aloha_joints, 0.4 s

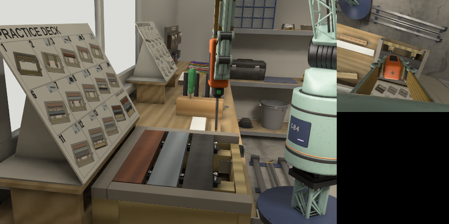R joints -28 38 74 0 70 50, 807 416 285, -1 -1 -100, 36 93 -2, 41. Torso joints 17. Base. Camera 1185 1058 388, -35 -89 -28, -93 36 3
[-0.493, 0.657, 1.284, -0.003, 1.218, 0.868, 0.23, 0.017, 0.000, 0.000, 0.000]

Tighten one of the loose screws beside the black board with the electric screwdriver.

[-0.549, 0.798, 0.994, 0.003, 1.348, 0.922, 0.18, 0.017, 0.000, 0.000, 0.000]
